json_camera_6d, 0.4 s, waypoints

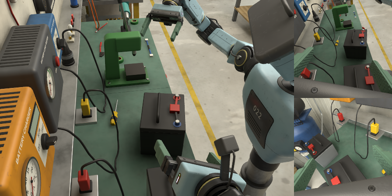R 39 -229 949, -37 88 -29, -89 -24 40, 110. L 79 111 525, -20 -28 94, 92 26 28, 110. Camera 920, 0 -74 -67
{"right": {"position": [0.039, -0.229, 0.949], "rotation": [-0.278, -0.406, -0.870, -0.886, -0.243, 0.396], "gripper": 0.110}, "left": {"position": [0.079, 0.111, 0.525], "rotation": [0.328, -0.922, -0.207, 0.922, 0.265, 0.281], "gripper": 0.110}}

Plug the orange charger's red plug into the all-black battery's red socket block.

{"right": {"position": [0.039, -0.229, 0.949], "rotation": [-0.278, -0.406, -0.870, -0.886, -0.243, 0.396], "gripper": 0.110}, "left": {"position": [0.079, 0.096, 0.512], "rotation": [0.328, -0.922, -0.207, 0.922, 0.265, 0.281], "gripper": 0.110}}
